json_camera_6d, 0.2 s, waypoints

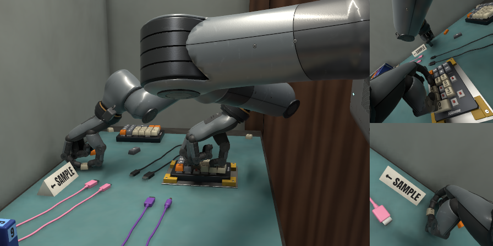R -244 108 926, 1 97 24, -98 -4 18, 4, tips 17 31 107, 25 59 109, 6 44 68, -13 40 60. L 43 99 844, -1 97 26, 100 0 4, 10, tips 17 -28 107, 25 -64 109, 6 -44 68, -13 -41 61. Camera 348, 0 -97 -26
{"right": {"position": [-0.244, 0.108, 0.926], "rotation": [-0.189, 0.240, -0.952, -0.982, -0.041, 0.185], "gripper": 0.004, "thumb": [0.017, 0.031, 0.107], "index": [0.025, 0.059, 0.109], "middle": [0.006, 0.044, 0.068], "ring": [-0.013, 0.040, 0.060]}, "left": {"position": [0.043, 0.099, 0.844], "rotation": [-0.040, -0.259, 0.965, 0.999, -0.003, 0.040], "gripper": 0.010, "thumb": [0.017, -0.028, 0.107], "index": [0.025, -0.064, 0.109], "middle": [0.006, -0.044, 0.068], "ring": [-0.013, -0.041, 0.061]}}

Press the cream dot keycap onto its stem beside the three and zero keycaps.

{"right": {"position": [-0.244, 0.092, 0.921], "rotation": [-0.185, 0.240, -0.953, -0.983, -0.040, 0.180], "gripper": 0.000, "thumb": [0.018, 0.034, 0.106], "index": [0.025, 0.055, 0.108], "middle": [0.006, 0.044, 0.066], "ring": [-0.013, 0.041, 0.059]}, "left": {"position": [0.043, 0.099, 0.844], "rotation": [-0.040, -0.259, 0.965, 0.999, -0.003, 0.040], "gripper": 0.009, "thumb": [0.017, -0.028, 0.107], "index": [0.025, -0.064, 0.109], "middle": [0.006, -0.044, 0.070], "ring": [-0.013, -0.040, 0.063]}}
